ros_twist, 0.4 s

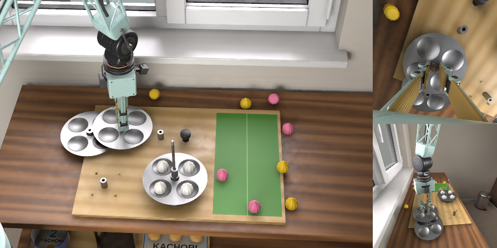R 621 -305 64, -1 6 -100, -95 -31 -1, 25. Base. Camera -663 -647 1509, 66 7 -75, 8 -100 -2

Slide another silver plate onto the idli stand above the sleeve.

twist: {linear: {x: -0.001, y: 0.004, z: 0.116}, angular: {x: -0.10, y: -0.03, z: 0.00}}
gripper: {position: 0.015}
cmd_vel: {linear: {x: 0.000, y: 0.000}, angular: {z: 0.000}}
